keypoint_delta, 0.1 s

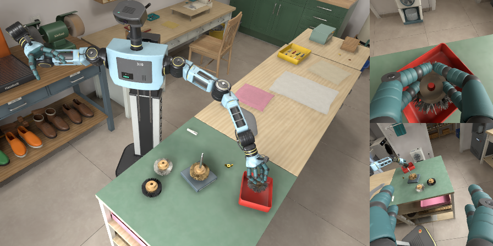R -548 653 1016, 71 44 -54, -68 25 -69, 112, tips 19 -66 131, 19 66 131, -19 66 131, -19 -66 131. L 438 1043 745, 41 74 -53, -79 0 -61, 0, tips 19 9 128, 19 -6 127, -19 -24 132, -19 24 131. Base. Camera 1158, 5 68 73, 100 -7 0

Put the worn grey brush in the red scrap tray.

R500500500500500500500500500 L499534503491500492510500507t500504501i500493502m500511497r500489497
